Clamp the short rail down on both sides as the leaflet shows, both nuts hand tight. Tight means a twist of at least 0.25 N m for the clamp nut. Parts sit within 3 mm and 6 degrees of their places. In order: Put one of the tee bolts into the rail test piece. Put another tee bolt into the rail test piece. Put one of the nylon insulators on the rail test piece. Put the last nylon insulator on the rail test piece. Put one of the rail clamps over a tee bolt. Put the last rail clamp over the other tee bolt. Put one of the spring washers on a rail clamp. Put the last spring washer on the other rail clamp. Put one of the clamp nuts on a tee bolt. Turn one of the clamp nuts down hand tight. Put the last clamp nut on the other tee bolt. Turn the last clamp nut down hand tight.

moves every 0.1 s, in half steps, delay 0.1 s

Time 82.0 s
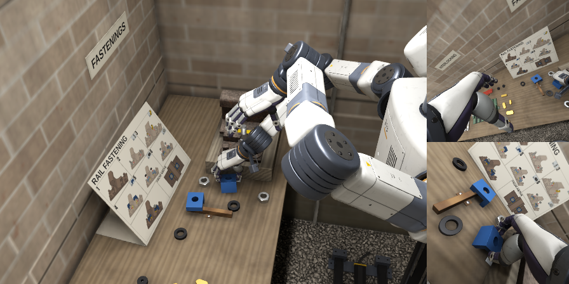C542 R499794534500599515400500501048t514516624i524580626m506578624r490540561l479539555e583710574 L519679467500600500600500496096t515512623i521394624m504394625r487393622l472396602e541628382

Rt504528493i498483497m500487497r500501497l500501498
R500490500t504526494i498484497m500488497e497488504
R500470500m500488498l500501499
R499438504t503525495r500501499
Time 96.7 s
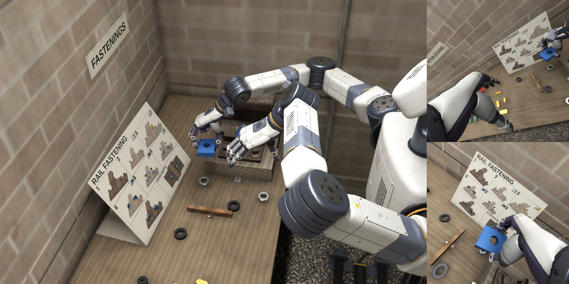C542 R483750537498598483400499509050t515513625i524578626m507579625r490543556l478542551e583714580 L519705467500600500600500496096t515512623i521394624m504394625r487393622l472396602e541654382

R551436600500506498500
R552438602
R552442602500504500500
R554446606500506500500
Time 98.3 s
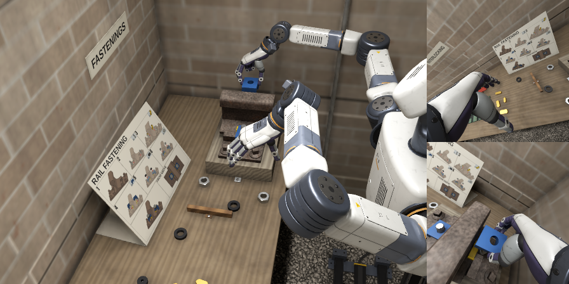C542 R523743613496599483402500522050t515513625i524578626m507578625r490543556l478542551e624698587 L519705467500600500600500496096t515512623i521394624m504394625r487393622l472396602e541654382

R502542502
R502524498
R502512498
R500504498
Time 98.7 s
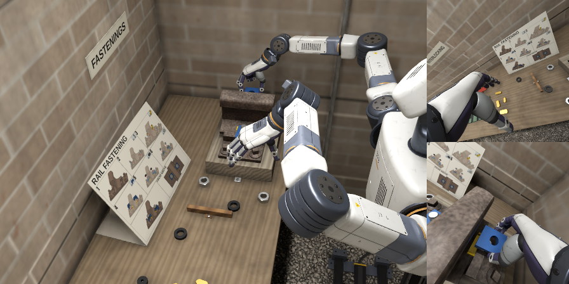C542 R524757615496599483402500522050t515513625i524578626m507578625r490543556l478542551e624699587 L519705467500600500600500496096t515512623i521394624m504394625r487393622l472396602e541654382

hold
hold
hold
hold
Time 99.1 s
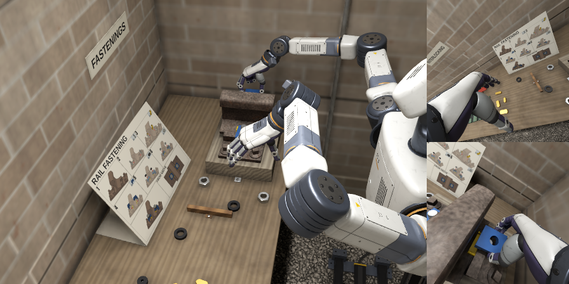C542 R524758615496599484402500522050t515513625i524578626m507578625r490543556l478542551e624699587 L519705467500600500600500496096t515512623i521394624m504394625r487393622l472396602e541654382

hold
hold
R502494498
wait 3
R501506496498498500500t503527495i499487498m499486497
R499518494496496501500
R499522494496496501500
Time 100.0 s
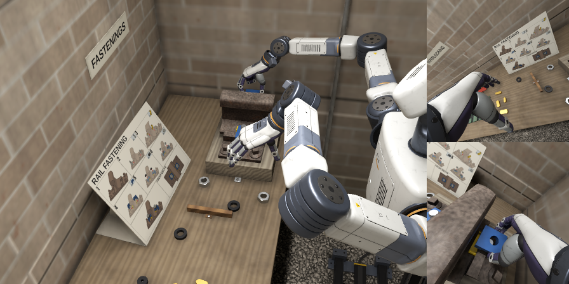C542 R524758615497599483402500521050t515513625i524578626m506578625r490543556l478542551e624699587 L519705467500600500600500496096t515512623i521394624m504394625r487393622l472396602e541654382

R501518496
R501520496500498500500
R502524498
R502524498t502526495m500487496
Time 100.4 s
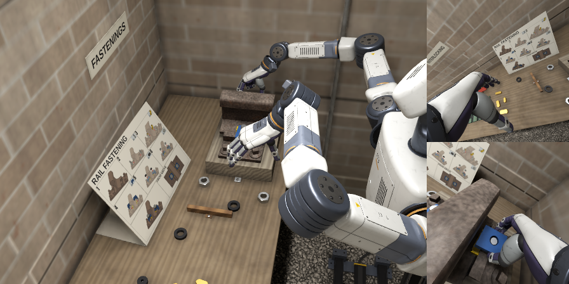C542 R524765614496598481402500519050t515513625i524578626m506578626r490543556l478542551e622700587 L519705467500600500600500496096t515512623i521394624m504394625r487393622l472396602e541654382

R500522500
R500522500
R502518500t502527494
R502512498
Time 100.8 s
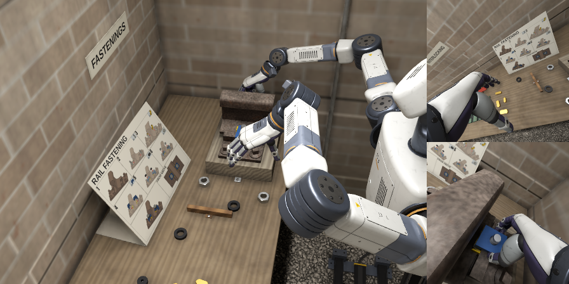C542 R524770614496598481402500519050t515513625i524578626m506578626r490543556l478542551e621701587 L519705467500600500600500496096t515512623i521394624m504394625r487393622l472396602e541654382

R500510498t501521496i499490498m500490497
R500506498t500507500i500497500m500496500
Rt500499500i500501500m500501500
Rt500497500i500504500m500504500
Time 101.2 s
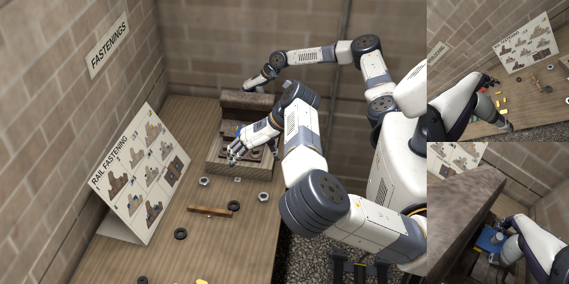C542 R524772614496598481402500519052t515512625i524579626m506579626r490543556l478542551e620701587 L519705467500600500600500496096t515512623i521394624m504394625r487393622l472396602e541654382

Rt500496500i500505500m500505500
Rt500492500i500509500m500509500r500500503l500498504
Rt500495500i500506500m500506500r500499504l500499503
Rt500498500r500498507l501498506
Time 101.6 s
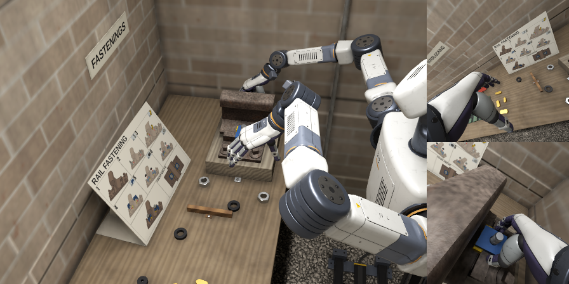C542 R524772614496598481402500519063t515507625i524585626m506585626r490543557l478541552e620701587 L519705467500600500600500496096t515512623i521394624m504394625r487393622l472396602e541654382

Rt500501500r500499504l501500503
Rr500500503l500500503
Rr500500502l500500502
hold
Rr500500502
Rr500500502l500500501
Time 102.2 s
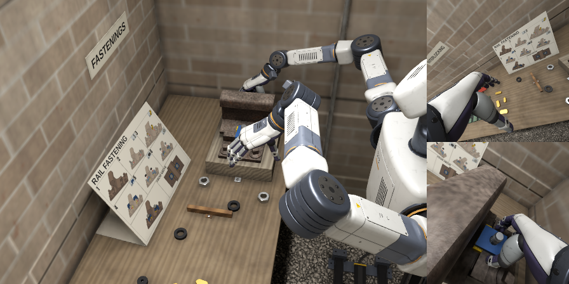C542 R524772614496598481402500519067t515505625i524588626m506588626r490541565l478540558e620701587 L519705467500600500600500496096t515512623i521394624m504394625r487393622l472396602e541654382

Rr500499501
Rr500499501
hold
R500502502
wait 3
R500478500t500504500i500496500m500496500
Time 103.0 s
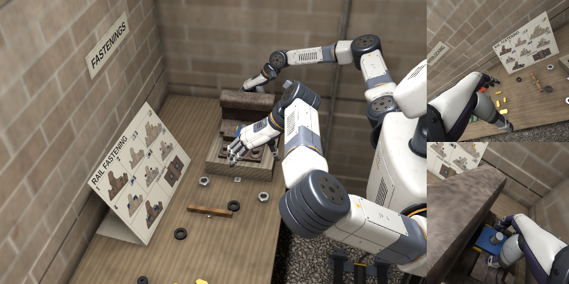C542 R524772614496598481402500519067t515505625i524588626m506588626r490540566l478540559e620701587 L519705467500600500600500496096t515512623i521394624m504394625r487393622l472396602e541654382

R498450498
R495412491500498500500t500504500
R491390481t500503500m500498500
R484380468502494498500t500510500i500496500m500494499r500500498l501500498
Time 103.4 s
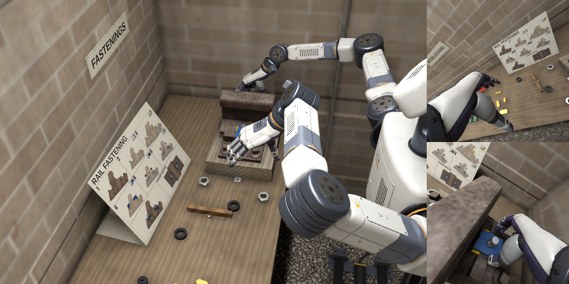C542 R523763613497598481402500518060t515509625i524584626m506584626r490540566l478540559e622700587 L519705467500600500600500496096t515512623i521394624m504394625r487393622l472396602e541654382

R477386450504490499500t500503500i500499500m500498500r500500499l501499500
R467404433504486499500t500498500m500502500r499500500
R461426418504484499500r500500501
R453452403506480499500m500502500l500500501
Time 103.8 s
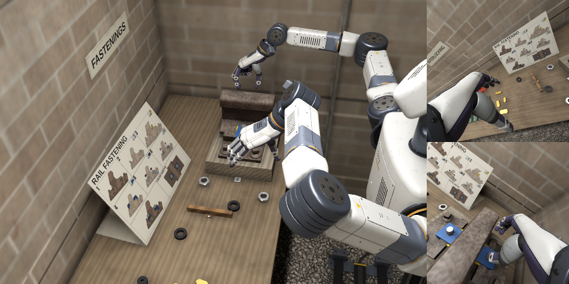C542 R520742606498599484401500514052t515514625i524582626m506581625r490540565l479539559e622699587 L519705467500600500600500496096t515512623i521394624m504394625r487393622l472396602e541654382

R447472390508478501500
R444494383508478501500
R444512383508478501500
R446526383508476501500
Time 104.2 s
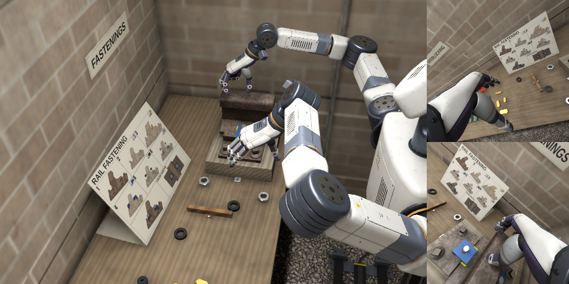C542 R508733582500599489400500498057t515511625i524583626m506583625r490540566l479539560e612702587 L519705467500600500600500496096t515512623i521394624m504394625r487393622l472396602e541654382

R448536384506476501500e434520493
R447542386506478501500
R447546390508478503500
R449554390508478503500
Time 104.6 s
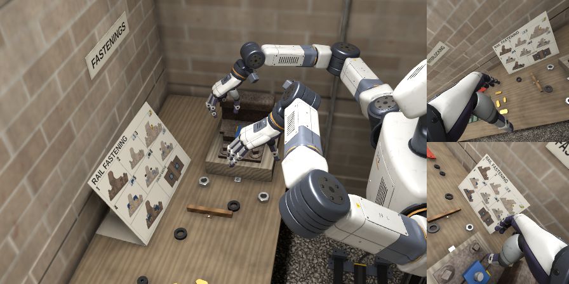C542 R497740559501600495402500482058t515511625i524583626m506583625r490540566l479539560e598707586 L519705467500600500600500496096t515512623i521394624m504394625r487393622l472396602e541654382

R450558392506478503500
R452558394506480503500
R452562394508480503500e423530461
R452564394508480503500e422530455
